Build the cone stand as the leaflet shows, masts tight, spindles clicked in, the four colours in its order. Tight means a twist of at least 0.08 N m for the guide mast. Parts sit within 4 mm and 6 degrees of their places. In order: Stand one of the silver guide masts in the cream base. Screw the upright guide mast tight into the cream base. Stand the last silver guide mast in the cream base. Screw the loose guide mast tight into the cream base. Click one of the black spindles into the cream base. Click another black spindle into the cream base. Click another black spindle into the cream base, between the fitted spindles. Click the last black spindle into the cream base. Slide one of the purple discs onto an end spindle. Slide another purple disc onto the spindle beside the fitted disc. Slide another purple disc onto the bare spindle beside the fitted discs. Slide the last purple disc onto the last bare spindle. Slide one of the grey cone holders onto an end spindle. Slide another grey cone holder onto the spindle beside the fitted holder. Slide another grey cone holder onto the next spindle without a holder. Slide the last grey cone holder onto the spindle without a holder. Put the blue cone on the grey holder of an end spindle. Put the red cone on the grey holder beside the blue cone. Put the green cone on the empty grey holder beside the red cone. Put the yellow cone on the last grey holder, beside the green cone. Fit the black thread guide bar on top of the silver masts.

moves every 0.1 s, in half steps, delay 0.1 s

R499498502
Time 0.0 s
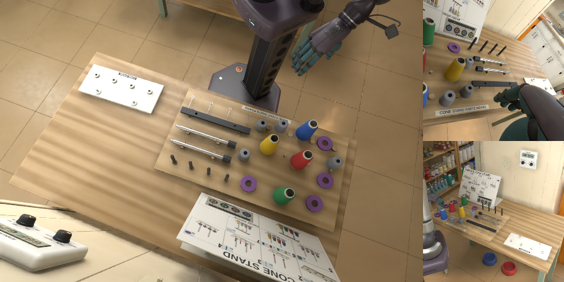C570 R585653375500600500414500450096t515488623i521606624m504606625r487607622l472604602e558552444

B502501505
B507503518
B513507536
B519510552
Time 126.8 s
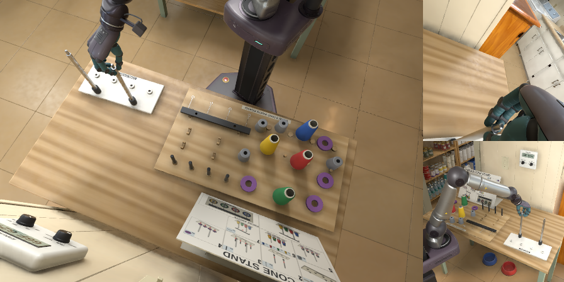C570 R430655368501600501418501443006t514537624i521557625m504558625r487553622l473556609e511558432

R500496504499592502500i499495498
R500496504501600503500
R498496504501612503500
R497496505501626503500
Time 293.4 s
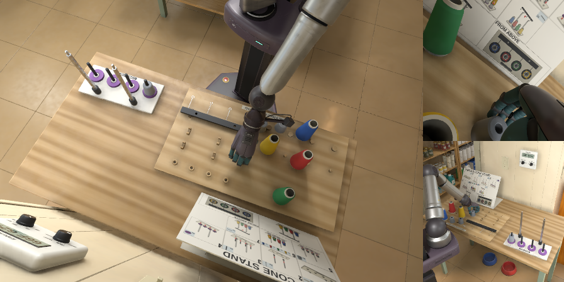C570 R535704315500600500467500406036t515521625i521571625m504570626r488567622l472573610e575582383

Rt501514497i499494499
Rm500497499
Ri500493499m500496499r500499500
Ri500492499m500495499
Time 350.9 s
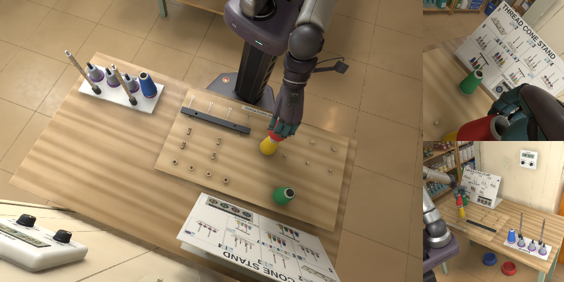C570 R553658328501600499485500401038t515520624i521573626m504573625r488567622l473569609e579557425

R370492578500526500500e445472536
R369494580500528500500e451478533
R369494580502528501500
R369494580502528501500
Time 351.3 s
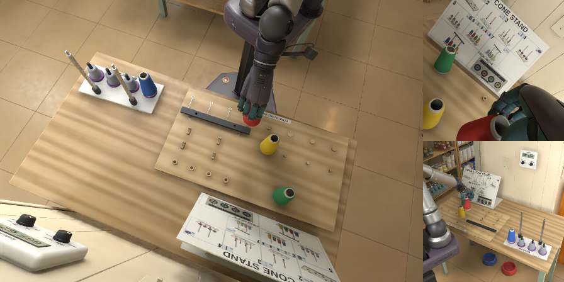C570 R532657340501600499471500404038t515520624i521573626m504573625r488567622l473569609e570553431

R370494578502528501500
R369494580500530500500
R370494578500530500500
R369492578499530502500
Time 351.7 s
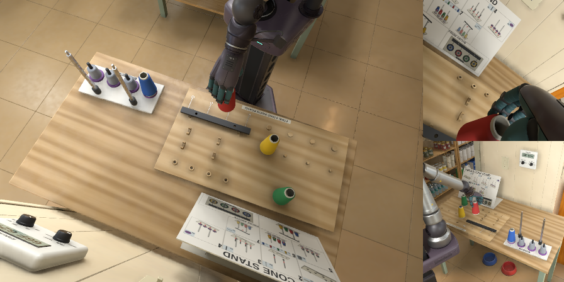C570 R512656352501600499456500410038t515520624i521573626m504573625r488567622l473569609e562551435

R369492578501530503500e468496501
R368492575502530501500e468498492
R367494572502528501500e469500481
R370494567500528500500e467502469
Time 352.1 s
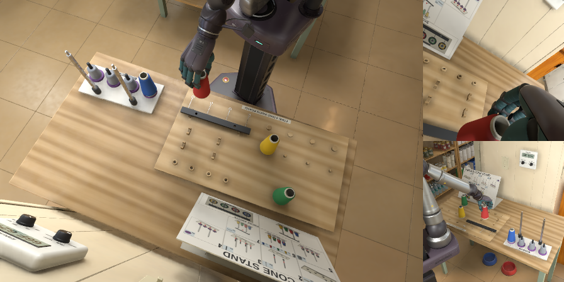C570 R491655364501600500442500419038t515520624i521573626m504573625r488567622l473569609e556550435

R372494563500526500500e470504455
R368492561499526502500e468508436
R364492560500526500500e462514421
R359492557499526502500e452520411
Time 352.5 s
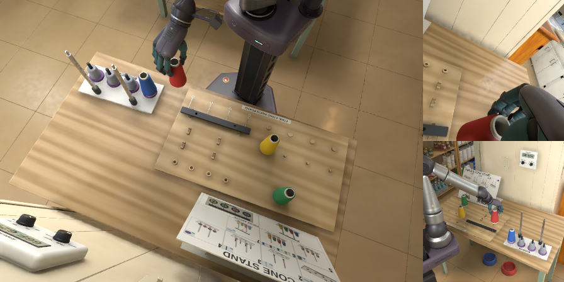C570 R470654373501600500431500428038t515520624i521573626m504573625r488567622l473569609e551551426

R357494553500524500500e440528407
R354496549499522502500e427534407
R355502548500522500500
R356510546499520502500
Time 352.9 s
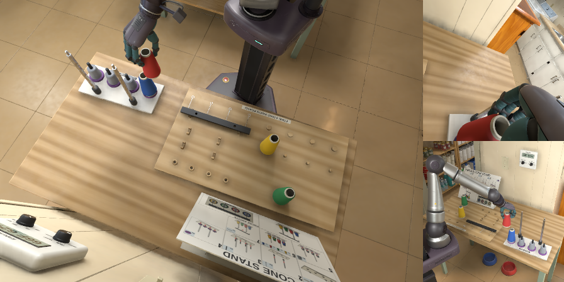C570 R448654380501600500422500437038t515520624i521573626m504573625r488567622l473569609e541556411

R367526543500518500500
R386544535499516502500
R415556528499512502500
R450556517499508502500e441538471
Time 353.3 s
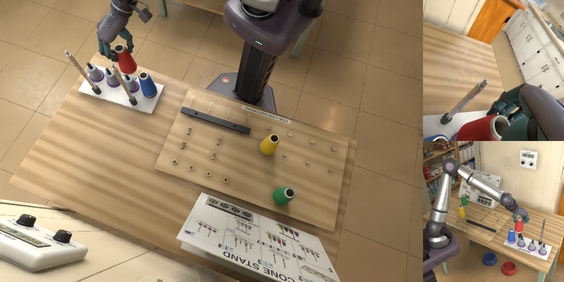C570 R428660386501600500417500444038t515520624i521573626m504573625r488567622l473569609e525563402

R477544510
R493526505
hold
hold
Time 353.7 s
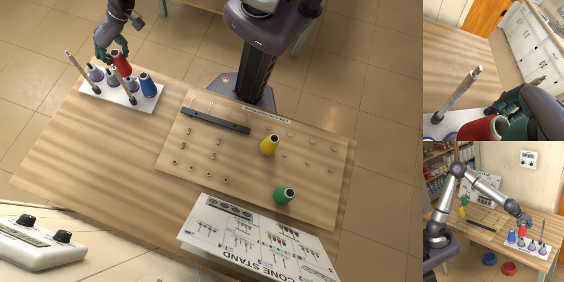C570 R425665387500600499416500446038t515520624i521573626m504573625r488567622l473569609e520567400

R502500501500502500500
hold
hold
hold
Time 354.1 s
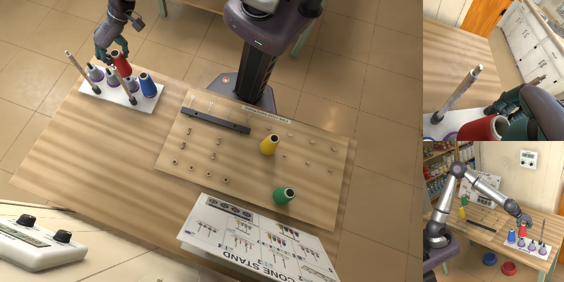C570 R425666387500600499416500446038t515520624i521573626m504573625r488567622l473569609e520567399

hold
hold
hold
R504498502
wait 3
R499504502
R499510502
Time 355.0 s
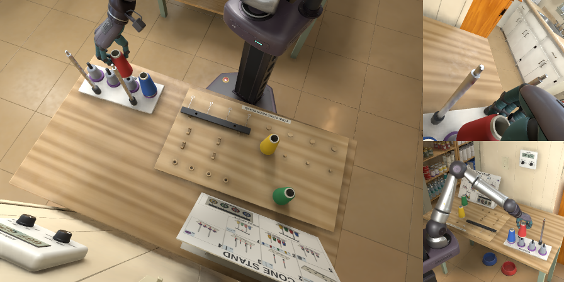C570 R425666387500600499416500446038t515520624i521573626m504573625r488567622l473569609e521567399

R499520502
R499526502
R501536503
R501542503499500502500
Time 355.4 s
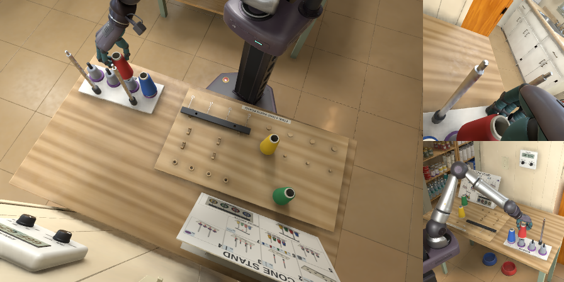C570 R425670387500600499416500446038t515520624i521573626m504573625r488567622l473569609e518568399

R501550503
R502556501
R501556503
R502552501e472524485
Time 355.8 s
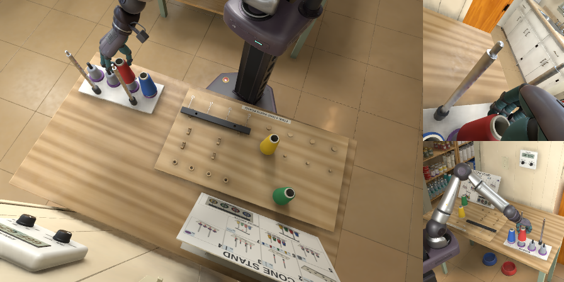C570 R425678387500600499416499446038t515520624i521573626m504573625r488567622l473569609e514570398

R501546503
R501538503
R501532503
R501522503t500510498i500494498m500496499
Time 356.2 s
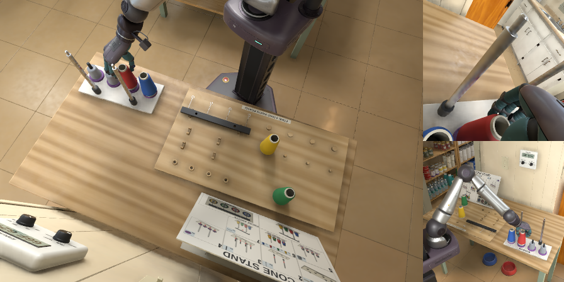C570 R425685387500600499416499446038t515520624i521573626m504573625r488567622l473569609e510574396

R501514503t500504500i500498500m500499500
Rt500499500i500501500m500501500r500501500l500501500
Rt500497500i500503500m500503500r500504500l500504500
Rt500495500i500505500m500505500r500506500l500506500
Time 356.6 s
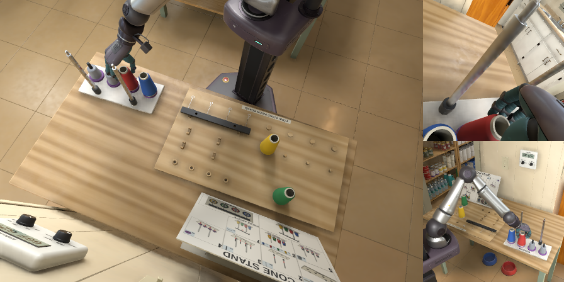C570 R425687387500600499416499446042t515518624i521574625m503574626r488568622l473570610e509575396

Rt500491500i500510500m500510500r500515500l501513500
Rt500493500i500507500m501507500r500512500
Rt500496500r500509499l500508499
Rl499504499
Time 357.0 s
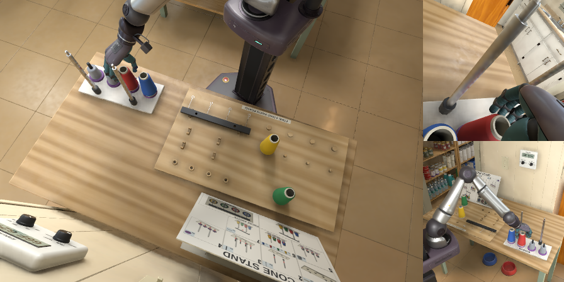C570 R425687387500600499416499446058t515511624i521583625m504583626r488582622l473583609e509575396

R502492501l499502500
R501480503
R504456502500498500500
R510430503500496500500
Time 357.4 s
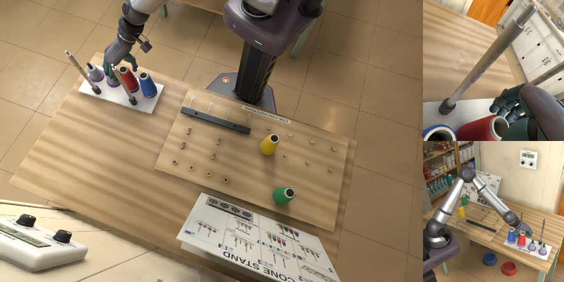C570 R425685387500600499416499446058t515510624i521583625m504583626r488583621l472585609e510573396

R530410500500492500500
R558400497500490500500e581438539
R591410491500486500500e598434550
R617430487500482500500e605434562
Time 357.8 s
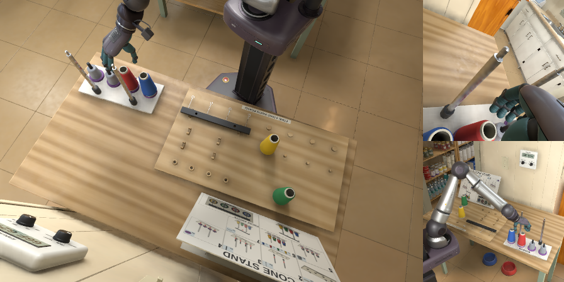C570 R430672386499600499418499443058t515510624i521583625m504583626r488583621l472585609e518567401

R636454486500480500500
R645476486501478498500
R650490482501478498500
R650500477501476498500
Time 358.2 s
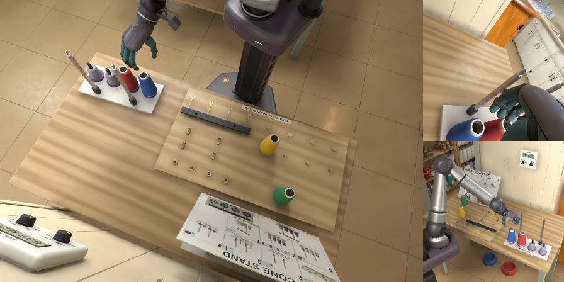C570 R454664384499600499425499433058t515510624i521583625m504583626r488583621l472585609e537554416

R648504468501474498500
R645506457500474500500
R640508445500472500500
R635508433500472500500
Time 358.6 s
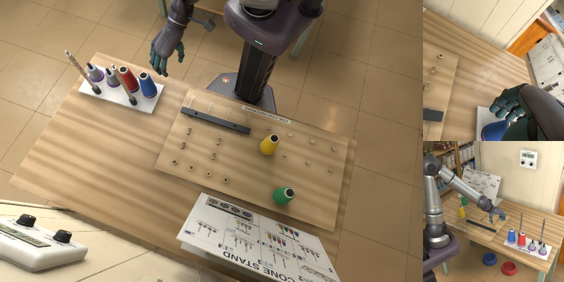C570 R477665377499600499435499424058t515510624i521583625m504583626r488583621l472585609e545550431

R629508423501472498500
R623508413501470498500
R617506403499470497500e521504477
R611506398498470499500e526506459
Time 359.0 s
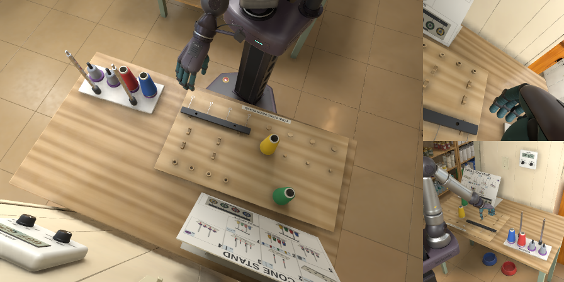C570 R497667364500600500448500414058t515510624i521583625m504583626r488583621l472585609e548550433

R607504392498470499500e531510446
R600504388500470500500e531514437
R597504384500470500500e534518432
R596506383500472500500e537522429
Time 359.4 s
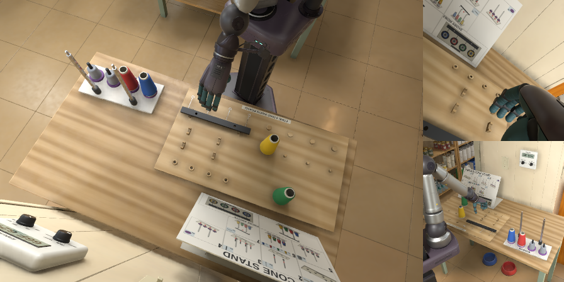C570 R513668346499600500463500407058t515510624i521583625m504583626r488583621l472585609e553552424

R596504383498472499500e541528427
R594504382498472499500
R594504382498472499500
R594504382498474499500
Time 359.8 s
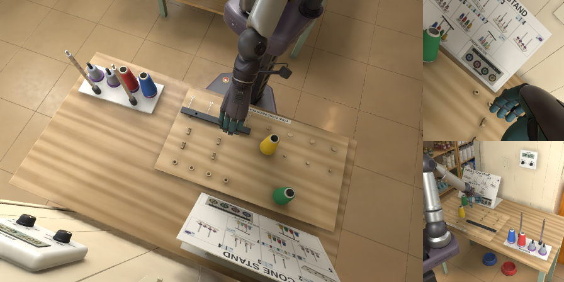C570 R528669327500600500478500402058t515510624i521583625m504583626r488583621l472585609e560556412

R594504382498474499500
R593506384500474500500
R593506384500476500500e553556431
R593508384500478500500e554564429
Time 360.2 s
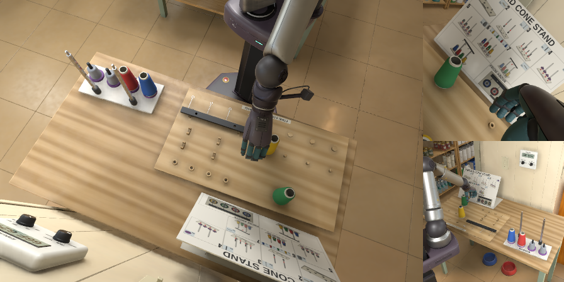C570 R543670308500600501492500400058t515510624i521583625m504583626r488583621l472585609e568564400

R593510384498480499500e551570430
R595514385498480499500e546574429
R587520390498482499500e540578433
R579526402498486499500
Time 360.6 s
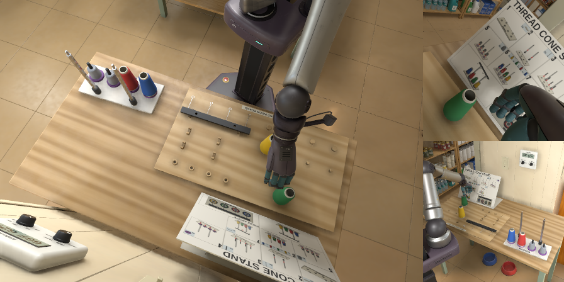C570 R558672289500600501503501400058t515510624i521583625m504583626r488583621l472585609e576575389

R561532424498490499500
R540534451498494499500
R522528475498496499500
R509518491
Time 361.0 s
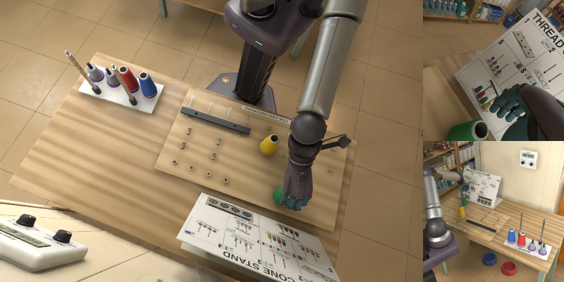C570 R566678279500600501508501400058t515510624i521583625m504583626r488583621l472585609e579584382

hold
hold
hold
hold
hold
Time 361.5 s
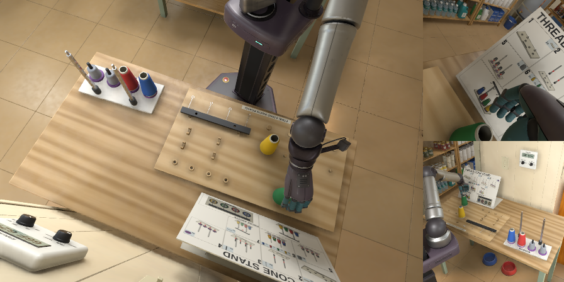C570 R566679278500600500508500400058t515510624i521583625m504583626r488583621l472585609e578585382

R498496504
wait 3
R498504504
R498514504
R497528505
R498540504
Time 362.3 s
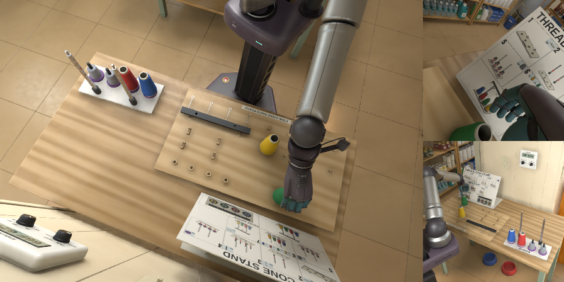C570 R566680278500600500508500400058t515510624i521583625m504583626r488583621l472585609e578585381

R500548504
R500550504t500506500i500495500m500495500r500495500l500496500
R500542504
R498530504i500495500m500495500r500495500l500496500
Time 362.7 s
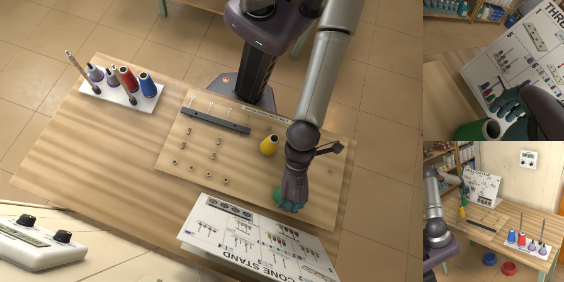C570 R566688279500600500508500400053t515513624i521580625m504580626r488581621l472583609e576588378

R501518503t500504500i500495500m500494500r500495500l500496500
Rt500504500i500495500m500494500r500495500l500496500
Rt500504500i500495500m500494500r500495500l500496500
Rt500504500i500495500m500499500r500496500l500496500
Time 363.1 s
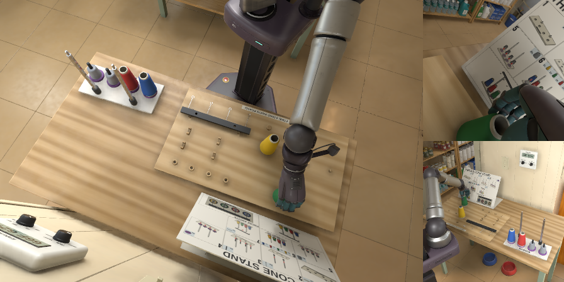C570 R566691278500600500508500400041t515518624i521575626m504574626r488574621l472578609e576589377

Rt500502500i500499500m500499500r500494500l500493500
Rt500507499i500497499m500498499
Rt501513498i499494499m500495499
Rt501514497i499492498m500495498
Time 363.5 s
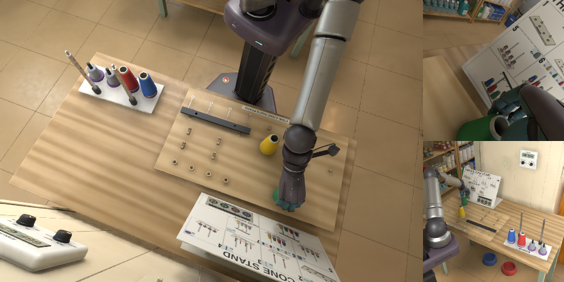C570 R566691278500600500508500400039t515519624i521574625m504573626r488568621l472571609e576589377

Rt501514497i500491498m500494498r499498500l500498500
Ri500490498m500493498
R498492504
R498478504
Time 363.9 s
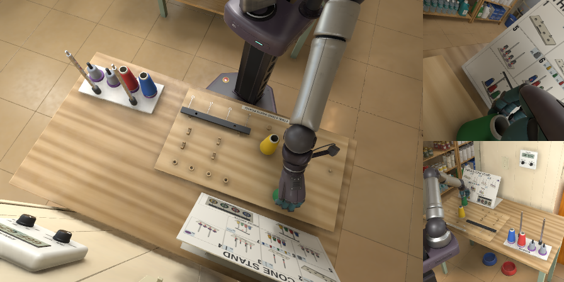C570 R566691279500600500508500400038t515520624i521573625m504573625r487566621l472569609e576589377

R488462514500502500500e509482516
R471450530500506500500e504464527
R449446554500510500500e491446538
R426446576500514500500e475432548
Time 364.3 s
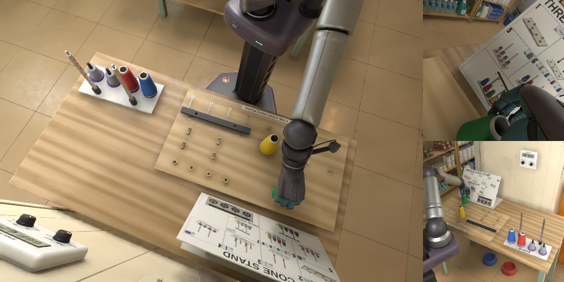C570 R562685282500600500506500400038t515520624i521573625m504572625r487566621l472569609e576584381

R408450592500518500500e464426556
R397456601500520500500e460426558
R395460605500522500500e458432559
R391466608500524500500e458438559
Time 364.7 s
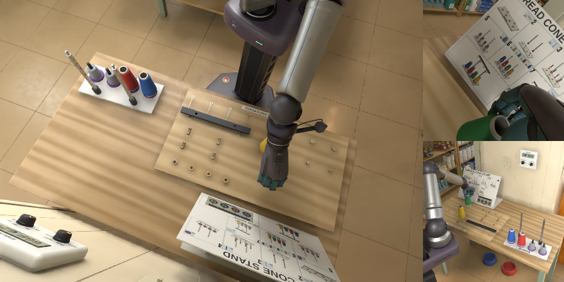C570 R547678296500600500495500400038t515520624i521573625m504572625r487566621l472569609e569572390

R393468608502526501500
R391470608502528501500
R393470608502528501500
R393470608500530500500
